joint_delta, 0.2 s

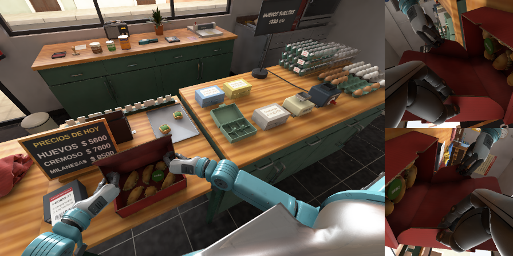R joints -5 28 -26 116 26 -19 -71, 443 -119 180, 91 -2 -42, 11 98 18, 0, tips 17 35 124, 23 47 124, 4 52 123. L joints 1 34 -34 115 19 -16 -57, 447 114 183, 91 -2 -42, -6 98 -19, 0, tips 14 -35 124, 21 -47 124, 4 -51 123. Torso joints 448. Base. Head -26 46. Camera 101 -35 686, 63 -30 -72, -43 -90 0

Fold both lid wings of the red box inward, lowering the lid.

R476510463434466674452500t500515495i497491496m500499500 L452468503431429653448500t502485495i499510495m500500500 B500500500
